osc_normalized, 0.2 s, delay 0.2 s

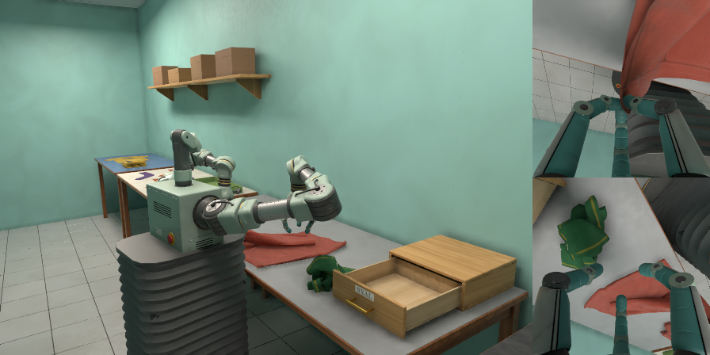R 349 -275 210, 9 11 -99, -21 97 9, 59, tips 0 -38 146, 32 19 147, -32 19 147. L 300 177 161, -10 3 -99, 59 -80 -9, 0, tips 0 11 143, 4 -4 141, -5 -3 141. Base. Camera -641 -1302 691, 62 76 -20, 77 -64 -3

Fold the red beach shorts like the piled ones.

[0.000, 0.000, 0.000, 0.000, 0.000, 0.000, 0.17, 0.000, 0.000, 0.000, 0.000, 0.000, 0.000, 0.000, 0.000, 0.000, -0.007, -0.155, -0.011, 0.004, 0.003, -0.204, 0.63, 0.000, 0.000, 0.000, 0.000, 0.000, 0.000, 0.000, 0.000, 0.000, 0.000, 0.000, 0.000]
